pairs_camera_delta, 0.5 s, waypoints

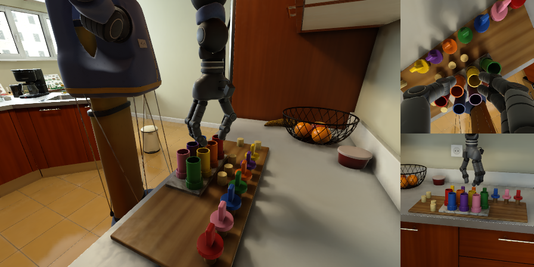R 34 7 547, 2 93 36, -89 17 -41, 47, tips 0 -36 177, 15 34 178, -15 34 178. Base. Camera 365, -2 -93 -37

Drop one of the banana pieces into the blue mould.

position x=+137 y=-21 z=+133 rotation rx=+0.0 ry=-0.7 rz=-0.6 thumb thumb_x=+0 thumb_y=+0 thumb_z=+0 index index_x=+0 index_y=+0 index_z=+0 middle middle_x=+0 middle_y=+0 middle_z=+0
